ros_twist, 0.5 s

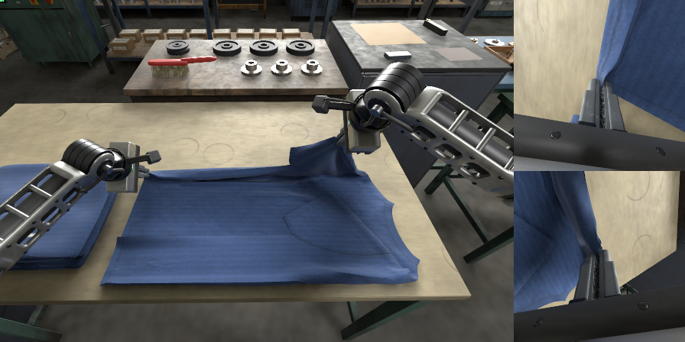R 535 -194 981, 50 0 -87, 87 -1 50, 3. L 540 301 860, 57 0 -82, -82 0 -57, 3. Base. Head 0 49. Camera 118 0 1347, 66 0 -75, 0 -100 0

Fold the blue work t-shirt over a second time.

right_twist: {linear: {x: -0.108, y: 0.001, z: -0.096}, angular: {x: 0.00, y: 0.02, z: 0.00}}
right_gripper: {position: 0.000}
left_twist: {linear: {x: -0.081, y: 0.001, z: -0.045}, angular: {x: 0.00, y: -0.24, z: 0.00}}
left_gripper: {position: 0.000}
cmd_vel: {linear: {x: 0.000, y: 0.000}, angular: {z: 0.000}}
head: {pan: 0.00, tilt: 0.00}
